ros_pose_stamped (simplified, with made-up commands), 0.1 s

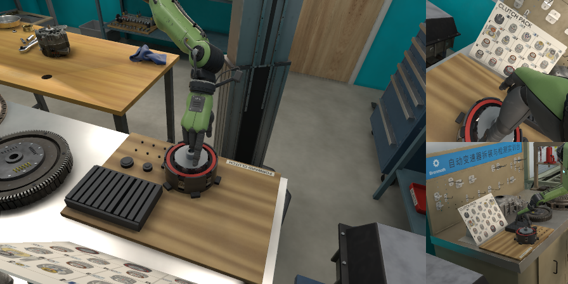R 316 -363 144, 6 6 -100, 82 -58 1, 71, tips 15 -12 123, 15 104 124, 7 43 74, -10 40 66. Base. Camera 798 -535 617, -69 29 -66, 32 94 7
pose: {position: {x: 0.3157, y: -0.3631, z: 0.1437}, orientation: {x: -0.887, y: -0.460, z: -0.040, w: 0.015}}
gripper: {position: 0.0707}
thumb: {thumb_x: 0.0150, thumb_y: -0.0121, thumb_z: 0.1229}
index: {index_x: 0.0149, index_y: 0.1038, index_z: 0.1243}
middle: {middle_x: 0.0065, middle_y: 0.0434, middle_z: 0.0739}
ring: {ring_x: -0.0098, ring_y: 0.0402, ring_z: 0.0655}
base: {forward: 0.0000, left: 0.0000, turn_left: 0.000}

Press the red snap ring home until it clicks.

pose: {position: {x: 0.3164, y: -0.3628, z: 0.1439}, orientation: {x: -0.887, y: -0.460, z: -0.040, w: 0.014}}
gripper: {position: 0.0705}
index: {index_x: 0.0149, index_y: 0.1059, index_z: 0.1241}
middle: {middle_x: 0.0065, middle_y: 0.0432, middle_z: 0.0736}
ring: {ring_x: -0.0098, ring_y: 0.0400, ring_z: 0.0654}
base: {forward: 0.0000, left: 0.0000, turn_left: -0.070}
